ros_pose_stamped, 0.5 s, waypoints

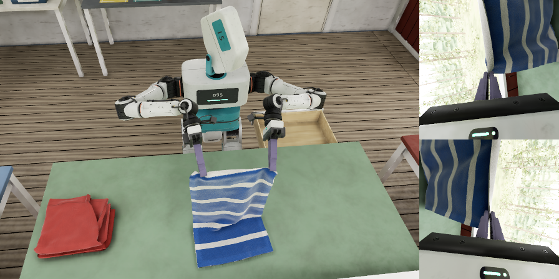R 643 -118 1203, 88 13 -45, 45 -1 89, 6. L 646 138 1204, 88 -15 -44, -45 0 -89, 4. Base. Camera 1282 -177 2125, -65 8 -75, 11 99 1
right_pose: {position: {x: 0.6429, y: -0.1181, z: 1.2028}, orientation: {x: 0.580, y: 0.622, z: 0.412, w: 0.327}}
right_gripper: {position: 0.0061}
left_pose: {position: {x: 0.6460, y: 0.1378, z: 1.2040}, orientation: {x: -0.571, y: 0.629, z: -0.416, w: 0.325}}
left_gripper: {position: 0.0042}
base: {forward: 0.0000, left: 0.0000, turn_left: 0.000}

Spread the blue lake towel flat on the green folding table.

right_pose: {position: {x: 0.6021, y: -0.1237, z: 1.1628}, orientation: {x: 0.604, y: 0.639, z: 0.376, w: 0.293}}
right_gripper: {position: 0.0071}
left_pose: {position: {x: 0.6062, y: 0.1422, z: 1.1640}, orientation: {x: -0.596, y: 0.647, z: -0.378, w: 0.290}}
left_gripper: {position: 0.0000}
base: {forward: -0.0001, left: 0.0000, turn_left: 0.000}
